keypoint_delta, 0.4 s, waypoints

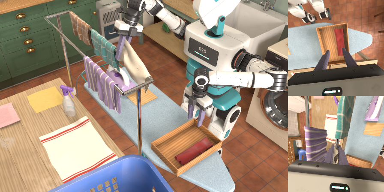R -117 775 1174, -31 92 -22, 75 38 53, 16. L 236 1014 995, 0 100 1, 58 1 -81, 53. Base. Camera 2102, 0 66 76, 100 1 0

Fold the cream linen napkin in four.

R503487501505504504499500500 L500500502500499496500500496 B500500500
